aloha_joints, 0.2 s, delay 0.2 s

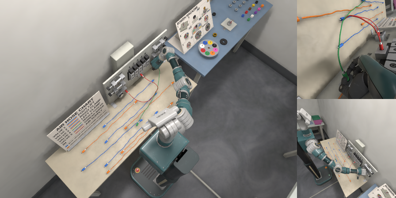R joints 37 47 -11 38 74 -78 -145, 551 -539 83, 49 -23 -84, -11 94 -33, 1, tips 23 36 106, 19 57 108, 7 46 62, -10 43 56, -22 42 51. Torso joints 782. Base. Camera -30 269 1702, 23 -31 -92, -73 -68 4
[0.644, 0.827, -0.199, 0.664, 1.296, -1.364, -2.536, 0.01, 0.023, 0.036, 0.106, 0.019, 0.057, 0.108, 0.007, 0.046, 0.062, -0.010, 0.043, 0.056, -0.022, 0.042, 0.051, 0.782, 0.000, 0.000, 0.000]

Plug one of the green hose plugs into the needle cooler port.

[0.539, 0.845, -0.142, 0.777, 1.324, -1.299, -2.432, 0.05, 0.023, 0.033, 0.106, 0.018, 0.060, 0.107, 0.007, 0.046, 0.062, -0.010, 0.043, 0.056, -0.021, 0.042, 0.051, 0.782, 0.000, 0.000, 0.001]
